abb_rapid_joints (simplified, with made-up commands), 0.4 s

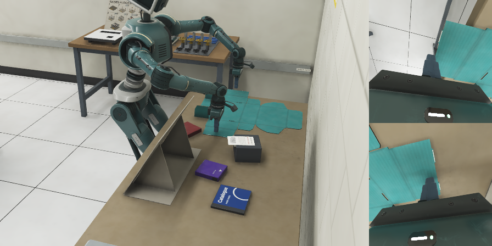R joints 86 52 -107 95 -95 70 -134, 468 -279 829, -1 0 -100, -3 -100 0, 0. L joints 89 52 -111 90 90 -68 36, 482 309 826, -1 0 -100, -2 -100 0, 0. Torso joints 387. Base. Camera 740 -1987 1757, -22 86 -46, 97 25 1
T_ROB_R: MoveAbsJ [85.5,52.2,-106.7,95.4,-94.5,70.4,-134.1], v10, fine, tool0;
T_ROB_R: g_MoveTo 0.0;
T_ROB_L: MoveAbsJ [88.5,52.4,-111.4,89.9,89.6,-67.7,36.4], v10, fine, tool0;
T_ROB_L: g_MoveTo 0.0;
Set_torso [386.8];
Set_base [0.0,0.0,0.0];

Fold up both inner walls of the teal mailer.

T_ROB_R: MoveAbsJ [83.3,50.4,-107.6,91.7,-95.3,67.6,-135.4], v50, fine, tool0;
T_ROB_R: g_MoveTo 0.4;
T_ROB_L: MoveAbsJ [85.5,50.4,-111.6,85.7,89.1,-65.1,34.6], v60, fine, tool0;
T_ROB_L: g_MoveTo 0.5;
Set_torso [391.0];
Set_base [-0.1,-0.1,0.0];
